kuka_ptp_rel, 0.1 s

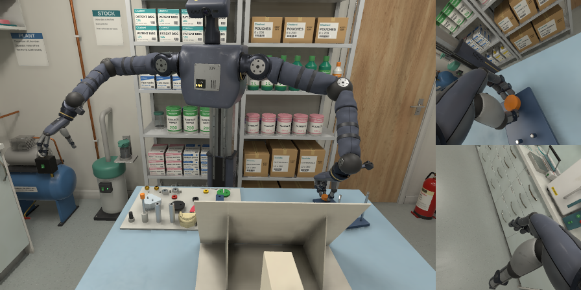R joints -3 87 -19 101 -131 43 -123, 475 -541 185, 0 0 -100, 91 -42 0, 96, tips 15 -12 123, 21 106 124, 4 106 125, -13 107 122, -28 104 102. L joints 9 80 -52 76 105 -81 -162, 214 557 40, 0 0 -100, 84 55 0, 25, tips 15 -27 125, 23 -67 126, 6 -67 125, -10 -43 56, -22 -42 51. Torso joints 919. Base. Camera 1217 436 615, -88 -30 -37, -33 94 1

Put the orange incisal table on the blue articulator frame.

R: PTP_REL {A1 0.06, A2 -0.08, A3 0.02, A4 -0.02, A5 -0.01, A6 0.08, A7 -0.08}
L: PTP_REL {A1 -0.02, A2 -0.16, A3 -0.02, A4 -0.08, A5 -0.09, A6 0.06, A7 0.03}
L: GRIP(10.3)
